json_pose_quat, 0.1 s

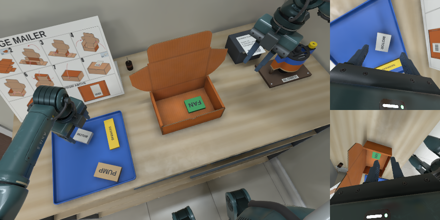R 500 -169 227, 0 26 -97, -86 -49 -13, 30. L 532 408 80, 7 10 -99, 81 -59 0, 83. Base. Camera 196 174 678, 46 -10 -88, -29 -96 -5
{"right": {"position": [0.500, -0.169, 0.227], "rotation": [0.112, -0.861, 0.493, 0.064], "gripper": 0.030}, "left": {"position": [0.532, 0.408, 0.080], "rotation": [0.030, -0.891, -0.450, -0.056], "gripper": 0.083}, "base": [0.000, 0.000, 0.000]}

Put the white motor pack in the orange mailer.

{"left": {"position": [0.534, 0.419, 0.077], "rotation": [0.036, -0.883, -0.464, -0.058]}}
